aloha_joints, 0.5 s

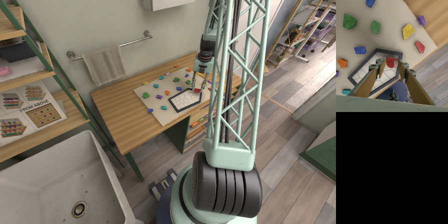R joints 44 45 109 2 27 5, 554 -506 78, 0 2 -100, -78 -62 -1, 47. Torso joints 160. Base. Camera 41 164 784, 50 -38 -77, -60 -80 0
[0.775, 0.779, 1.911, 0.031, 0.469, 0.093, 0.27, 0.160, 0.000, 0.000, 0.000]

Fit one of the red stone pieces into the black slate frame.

[0.775, 0.788, 1.913, 0.008, 0.441, 0.119, 0.19, 0.160, 0.000, 0.000, 0.000]
